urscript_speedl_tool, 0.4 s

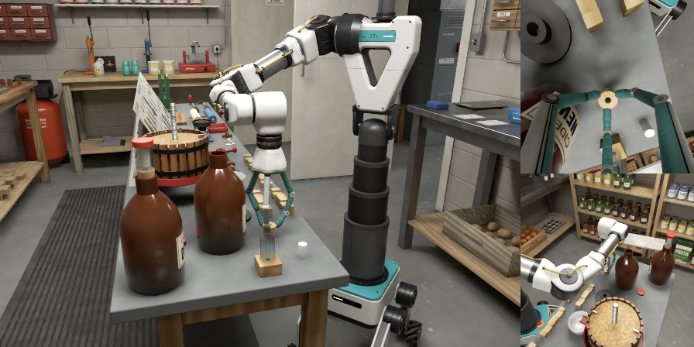R 20 465 935, 0 100 0, 79 0 -62, 28, tips 0 -19 199, 18 12 199, -18 10 199. Camera 508, 0 33 94, 100 0 0

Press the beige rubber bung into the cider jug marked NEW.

speedl(in_tool([-0.027, -0.025, -0.192, 0.01, 0.00, -0.25]), a=5)
rq_move(236)
set_thumb([0.000, 0.000, 0.000])
set_index([0.000, 0.000, 0.000])
set_middle([0.000, 0.000, 0.000])
